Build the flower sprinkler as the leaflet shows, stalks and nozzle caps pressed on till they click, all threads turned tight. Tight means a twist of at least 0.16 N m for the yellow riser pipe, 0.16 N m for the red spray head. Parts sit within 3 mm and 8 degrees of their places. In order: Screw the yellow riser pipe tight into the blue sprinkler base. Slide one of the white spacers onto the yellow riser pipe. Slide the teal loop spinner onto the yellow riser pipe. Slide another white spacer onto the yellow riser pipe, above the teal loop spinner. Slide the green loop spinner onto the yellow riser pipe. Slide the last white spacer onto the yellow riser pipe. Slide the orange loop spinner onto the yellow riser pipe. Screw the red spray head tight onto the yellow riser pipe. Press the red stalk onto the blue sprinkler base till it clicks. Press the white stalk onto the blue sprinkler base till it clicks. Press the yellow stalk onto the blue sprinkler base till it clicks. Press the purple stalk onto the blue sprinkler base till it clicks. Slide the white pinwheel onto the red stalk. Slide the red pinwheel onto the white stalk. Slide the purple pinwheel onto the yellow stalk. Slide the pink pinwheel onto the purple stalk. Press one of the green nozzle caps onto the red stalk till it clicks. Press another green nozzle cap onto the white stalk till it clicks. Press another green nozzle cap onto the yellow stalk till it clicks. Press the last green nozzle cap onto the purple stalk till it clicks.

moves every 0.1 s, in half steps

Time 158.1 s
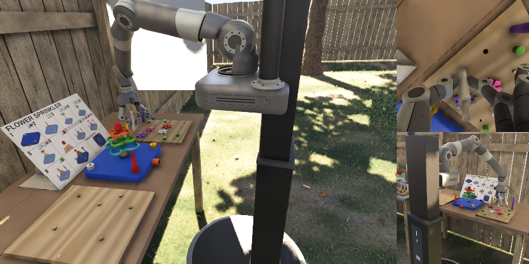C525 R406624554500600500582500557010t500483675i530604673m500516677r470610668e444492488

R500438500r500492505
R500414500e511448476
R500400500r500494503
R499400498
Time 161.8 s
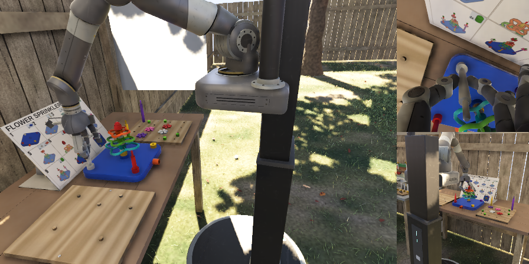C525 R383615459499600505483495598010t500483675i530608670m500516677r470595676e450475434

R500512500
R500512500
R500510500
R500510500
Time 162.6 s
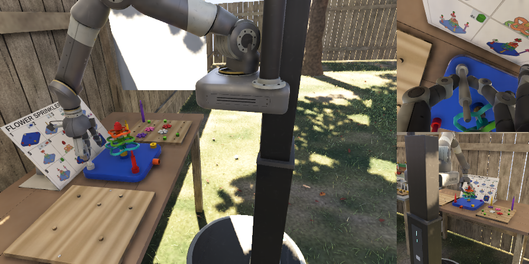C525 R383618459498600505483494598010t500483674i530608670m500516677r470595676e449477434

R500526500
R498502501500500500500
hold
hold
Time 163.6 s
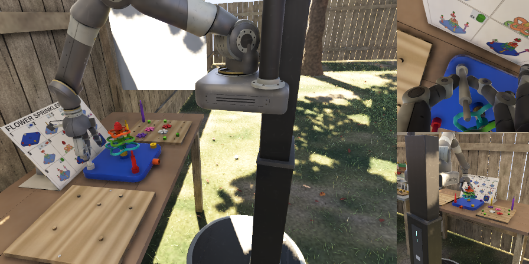C525 R383618459498600505484494598010t500483675i530608670m500516677r470595676e449477434

hold
R500498500t500520491m500469484
R500500500499500498500t500507497m500489496
Rt500499500m500501500
R500498500500500500500t500498500m500502500
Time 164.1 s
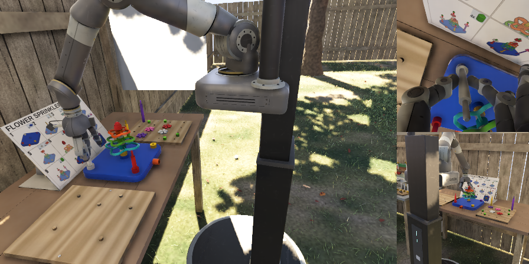C525 R383618459499600505483495598014t500481675i530608670m500518678r470595676e449477435

R500486500t500497500m500503500
R500466500t500496500m500503500
R500434500t500489500i500508494m500510500r500514492
R501412502i500507495m500509500r500519489
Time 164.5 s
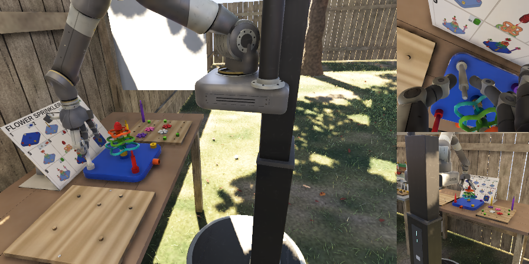C525 R383610458499600505483495598022t500477675i530609670m500522678r470598675e452471434

R501410502i500512490r500520488
R503422505r500517488
R508442531i500509493r500511491
R515460560499502498500t500499501i500508493r500507494
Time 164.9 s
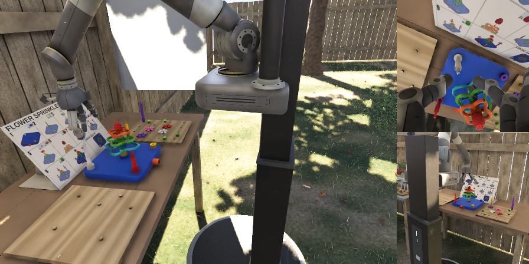C525 R385591463499600505484495598036t500469675i530617663m500529678r470621659e458461435

R522474593i500508493r500504497
R526484615496504499500i500505496
R529492626i500505496
R531500629498504499500i500505496
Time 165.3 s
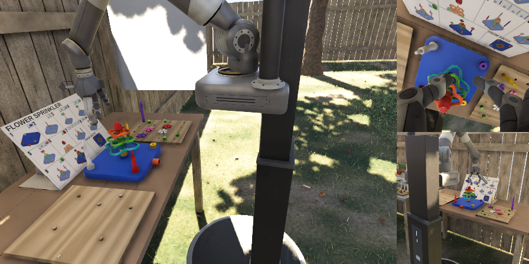C525 R391588489499600503486497599037t500469676i530622659m500529678r470625657e459456449

R531510627498504499500
R531518627498504499500
R529528626498504499500
R529536622498504499500
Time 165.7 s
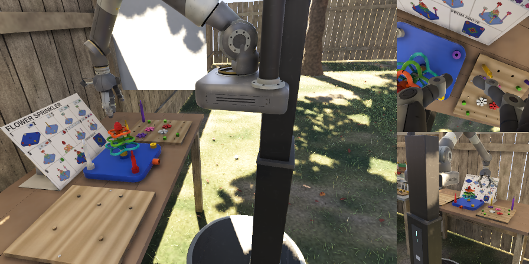C525 R398593517500600501489499599037t500469676i530625657m500529678r470625657e456459466

R529552614498504499500
R526568601
R518580571499502502500
R508582539
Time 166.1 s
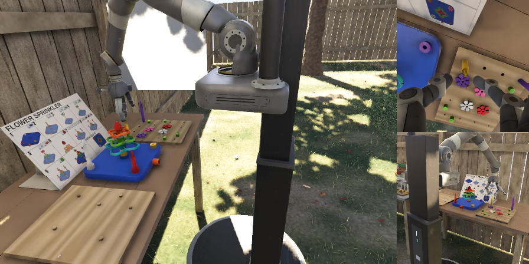C525 R402609536500600499491501600037t500469676i530625657m500529678r470625657e452470483

R502566515502502501500
R501542502
R499518498
R501504498
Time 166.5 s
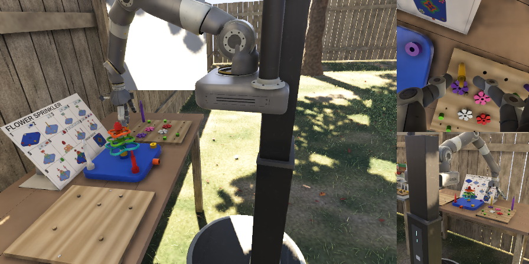C525 R402617537500600500492500600037t500469676i530625657m500529678r470625657e449477486

R501500498
hold
hold
hold
R500514500t500505500m500496500
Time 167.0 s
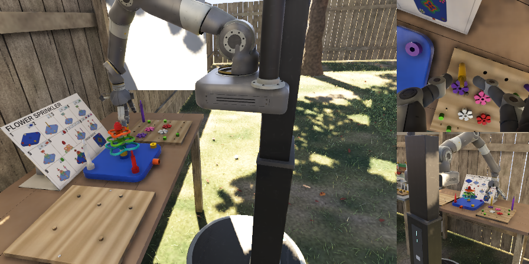C525 R403617537500600500492500600037t500469676i530625657m500529678r470625657e449477486

R500530500
R500536500t500506500m500496501
R500532500t500505500m500496500
R501522498t500505500m500495500
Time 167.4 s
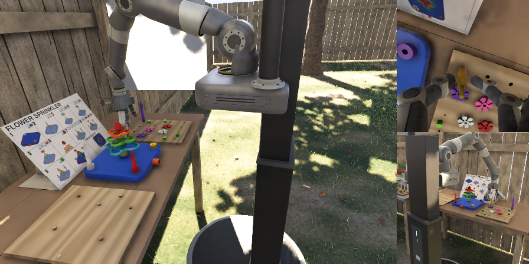C525 R403624537501600500492500600027t500475676i530625657m500524678r470625657e447482488

R500512500t500505500m500495500
Rt500505500m500495500
R500502500t500505500m500495500
Rt500505500m500495500
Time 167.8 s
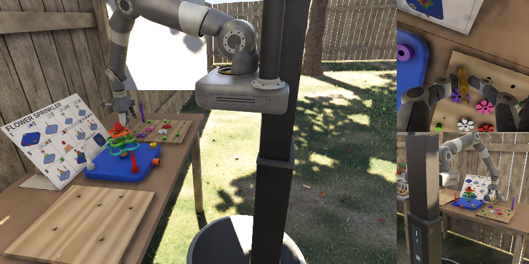C525 R402626537500600500492500600016t500480676i530625657m500519678r470625657e447483488

Rt500501500m500499500
Rt500510496i500497503m500484494r500498501
Rt500520490i500494505m500469484r500495504
Rt500527486i500493506m500460476r500493506
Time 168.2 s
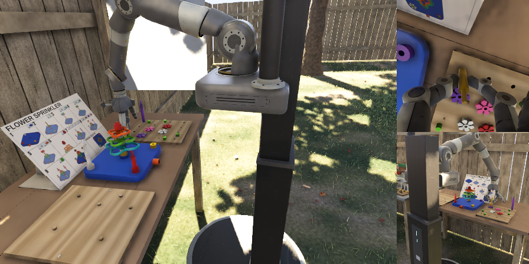C525 R402626537500600500492500600011t500482676i530622659m500516678r470622659e447483488

Ri500492506m500461477r500492506
R500496500t500526487i500492506m500460477r500492506
R500484500i500492506r500492506
R502470499i500492505r500492505
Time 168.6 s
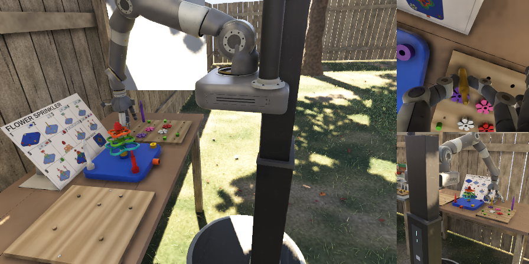C525 R402624537500600500492500600010t500483675i530613667m500516677r470613666e447482488

R508452492i500492505r500492505
R519440483i500492505r500492505e516446471
R542440460500502500500i500492505r500492505
R566452435502506501500
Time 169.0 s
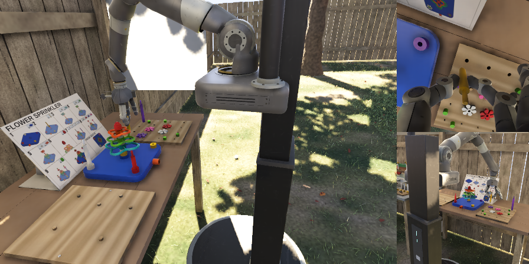C525 R407613532500600500492500600010t500483675i530603673m500516677r470603673e451470482

R583466419502506499500
R590478413502506499500
R591490411501506498500
R590500413501506498500
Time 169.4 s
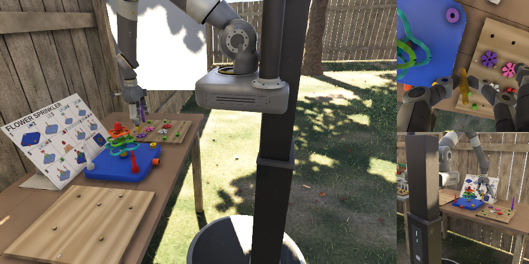C525 R424607516499600503496497600010t500483675i530600675m500516677r470599675e460454472

R582510421
R571516432501504498500
R548520455
R523520477
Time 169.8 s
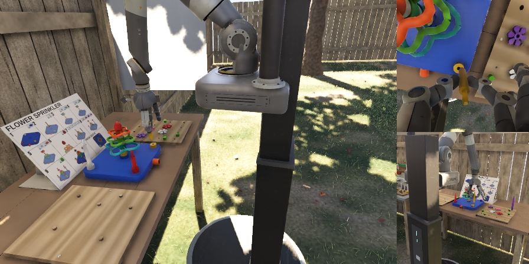C525 R442610499500600504500496600010t500483675i530600675m500516677r470599675e465449469

R508512492
hold
hold
R500500500
